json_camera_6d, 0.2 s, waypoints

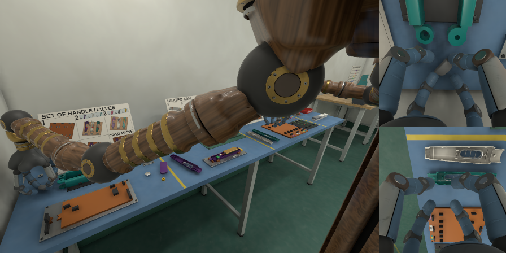R 560 -25 1134, -1 92 39, 22 -38 90, 48, tips 0 -34 179, 34 0 179, 0 34 179, -34 0 179. L -610 242 708, -2 92 39, 98 10 -18, 36, tips 0 28 179, 35 0 179, -2 -27 181, -35 0 179. Base. Camera 1339, 2 -92 -39
{"right": {"position": [0.560, -0.025, 1.134], "rotation": [-0.975, -0.096, 0.199, 0.220, -0.376, 0.900], "gripper": 0.048, "thumb": [0.000, -0.034, 0.179], "index": [0.034, 0.000, 0.179], "middle": [0.000, 0.034, 0.179], "ring": [-0.034, 0.000, 0.179]}, "left": {"position": [-0.610, 0.242, 0.708], "rotation": [0.207, -0.375, 0.904, 0.978, 0.098, -0.184], "gripper": 0.036, "thumb": [0.000, 0.028, 0.179], "index": [0.035, 0.000, 0.179], "middle": [-0.002, -0.027, 0.181], "ring": [-0.035, 0.000, 0.179]}, "base": [0.000, 0.000, 0.000]}

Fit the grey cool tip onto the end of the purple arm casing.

{"right": {"position": [0.560, -0.025, 1.134], "rotation": [-0.975, -0.096, 0.199, 0.221, -0.376, 0.900], "gripper": 0.048, "thumb": [0.000, -0.034, 0.179], "index": [0.035, 0.000, 0.179], "middle": [0.000, 0.035, 0.179], "ring": [-0.034, 0.000, 0.179]}, "left": {"position": [-0.609, 0.221, 0.699], "rotation": [0.207, -0.377, 0.903, 0.978, 0.097, -0.184], "gripper": 0.033, "thumb": [0.000, 0.026, 0.179], "index": [0.035, 0.000, 0.179], "middle": [-0.002, -0.025, 0.180], "ring": [-0.035, 0.000, 0.179]}, "base": [0.000, 0.000, 0.000]}
